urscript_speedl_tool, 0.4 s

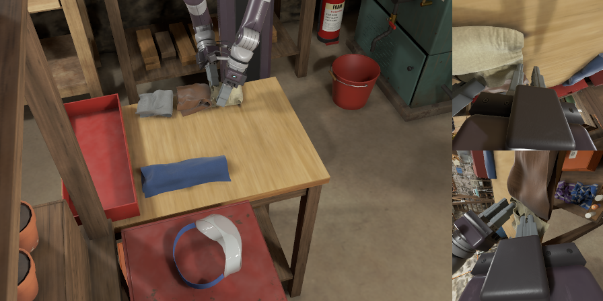R -71 1050 1285, 17 50 -85, -39 82 41, 3. L -45 1044 1185, -40 85 -34, 5 -35 -94, 21. Base. Camera 1874, -2 74 68, 100 3 0

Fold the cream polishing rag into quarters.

speedl(in_tool([0.000, 0.000, 0.000, 0.00, 0.00, 0.00]), a=5) # right
rq_move(255) # right
speedl(in_tool([0.006, 0.058, -0.062, -0.04, 0.11, 0.15]), a=5) # left
rq_move(199) # left
set_base([0.000, 0.000, 0.000])
